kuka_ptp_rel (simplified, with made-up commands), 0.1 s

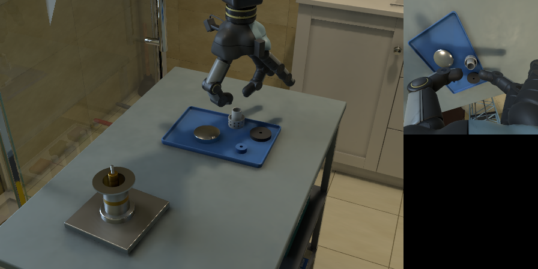R joints -10 45 -24 103 28 38 80, 719 -96 923, 0 0 -100, -35 -94 0, 32, tips 0 -28 158, 30 124 157, 0 27 160, -30 125 157. Torso joints 577. Camera 290 726 1462, 44 -70 -57, -85 -53 0

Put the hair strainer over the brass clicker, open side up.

GRIP(31.6)
